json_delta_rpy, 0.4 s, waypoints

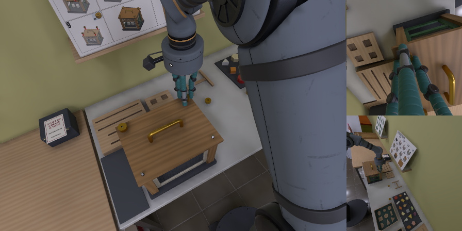R 531 99 211, 0 0 -100, -89 -46 0, 25. Base. Camera 191 273 670, 53 -19 -82, -46 -89 -9

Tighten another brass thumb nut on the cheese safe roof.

{"arm": {"position": {"x": -0.6, "y": 0.8, "z": 0.1}, "rotation": {"roll": -0.4, "pitch": 0.3, "yaw": -39.5}, "grip": 0.00}}
